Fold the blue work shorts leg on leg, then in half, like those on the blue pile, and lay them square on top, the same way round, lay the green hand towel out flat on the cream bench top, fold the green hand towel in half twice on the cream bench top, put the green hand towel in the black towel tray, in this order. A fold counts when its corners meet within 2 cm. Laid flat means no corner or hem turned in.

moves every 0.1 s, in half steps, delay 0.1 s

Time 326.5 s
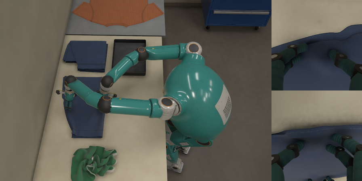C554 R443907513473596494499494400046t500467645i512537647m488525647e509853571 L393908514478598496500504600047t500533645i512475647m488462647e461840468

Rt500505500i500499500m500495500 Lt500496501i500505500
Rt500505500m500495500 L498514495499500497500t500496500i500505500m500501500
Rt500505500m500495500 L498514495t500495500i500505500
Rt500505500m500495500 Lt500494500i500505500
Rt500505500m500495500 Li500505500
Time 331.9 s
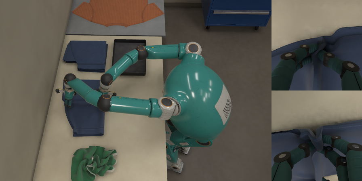C554 R443905513474596491500490400002t500491644i512515643m488505648e509852573 L392905513479597492500508600002t500509644i512495648m488486642e461838470

R503468499504500502500 L498468499504500502500t500475486m500506498
R503468499505500502500i500492497 L498468499503500503500
R502470501505500502500 L498468499503500503500
R503470499505500504500t500525485 L496468498503500503500t500475485m500507498
R503468499505500504500 L496468498503500503500
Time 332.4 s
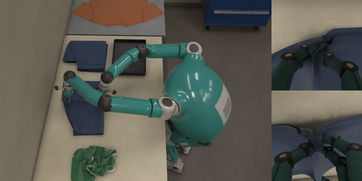C554 R443896513472596495500495400002t500491644i512514643m488506648e510847571 L392896513477597495501505600001t500509644i512494648m488486643e462834467

R502468501505500504500 L497468501503500503500
R502470501505500504500 L498468499505500504500m500507497
R503472499 L498470499
R503474499504500502500 L496474498503500503500
R502482501 L496482498
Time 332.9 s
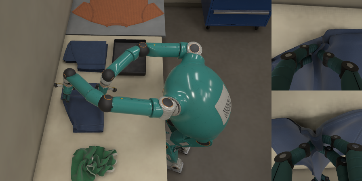C554 R443888513468595498500498400002t500491644i512514643m488506648e510842570 L392888513474597498501502600001t500509644i512494648m488486643e463831464

R503488499502502501500 L496488498
R503492499 L498492499
hold
hold
hold
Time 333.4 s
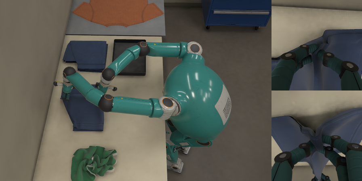C554 R443885513467594500499500400002t500491644i512514643m488506648e511840569 L392885513474596499501501600001t500509644i512494648m488486643e463830464

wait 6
R500494500499500502500 L496492498501500503500
R500486500 L496484498
R502476501500500504500 L498476499500500504500
R503468499500500504500 L497470501500500504500
R503462499500500504500 L498462499501500507500
R503458499499500506500 L500456500501500507500
